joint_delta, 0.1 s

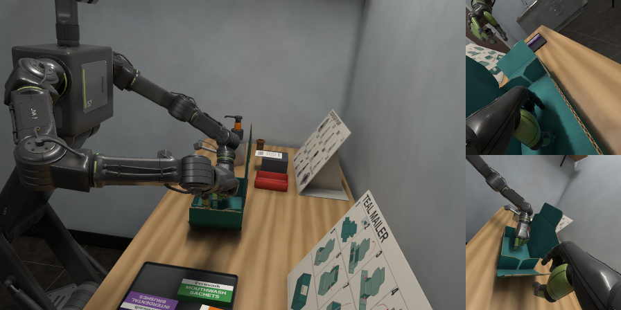R joints 56 54 -58 76 126 -63 -58, 518 -224 964, -6 42 -91, 43 83 36, 24, tips 15 20 124, 15 73 125, 7 44 73, -10 40 65, -21 39 59. L joints 57 27 -75 74 92 -55 -52, 493 43 817, -1 -1 -100, -6 100 -1, 30, tips 16 -15 124, 15 -76 125, 6 -43 69, -10 -41 61, -21 -40 55. Torso joints 456. Base. Camera 634 -1111 1394, -8 94 -32, 99 12 8

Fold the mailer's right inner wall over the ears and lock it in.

R494499503495505504493505t500496500i500504500m500500502r500499501l500500501 L486497497484501508482485t499495500i500503500m500500501r500500501l500500500 B500500500
